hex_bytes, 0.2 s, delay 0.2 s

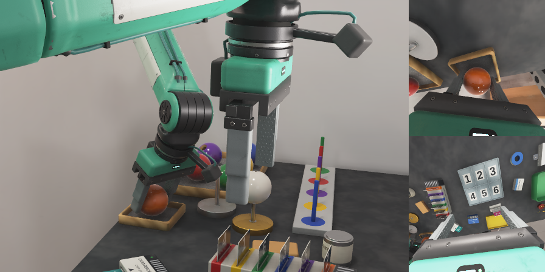R 57 212 613, 0 100 0, -30 0 -95, 110. L -83 446 1102, -30 90 31, -73 -1 -68, 59. Camera 480, 1 28 96, 100 -4 0

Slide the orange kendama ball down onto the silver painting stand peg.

8008008008008008000007FC8047E780986480C8E0
